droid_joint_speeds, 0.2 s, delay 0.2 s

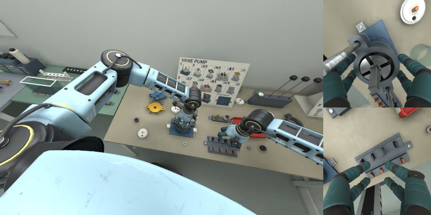R joints 79 60 -105 115 -107 70 -14, 400 -231 875, 0 0 -100, -29 -96 0, 27, tips 18 -20 131, 19 23 131, -19 23 131, -19 -22 131. L joints 86 13 -113 91 -94 66 61, 422 4 869, 0 -1 -100, 95 -31 0, 80, tips 19 47 130, 19 -49 131, -19 -49 131, -19 47 131. Torso joints 756. Base. Head 21 57. Camera 119 24 1443, 51 20 -84, 37 -93 0

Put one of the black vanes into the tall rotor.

[-0.04, -0.11, -0.04, -0.03, -0.05, -0.04, -0.36, 0.97, 0.000, 0.017, -0.002, 0.000, -0.021, -0.007, 0.000, -0.021, -0.007, 0.000, 0.019, -0.007, 0.32, 0.17, 0.24, 0.25, 0.27, 0.31, -0.02, 0.20, 0.000, 0.000, 0.000, 0.000, 0.007, 0.000, 0.000, 0.000, 0.000, 0.000, 0.000, 0.000, 0.000, 0.000, 0.000, 0.00, 0.00, 0.00]
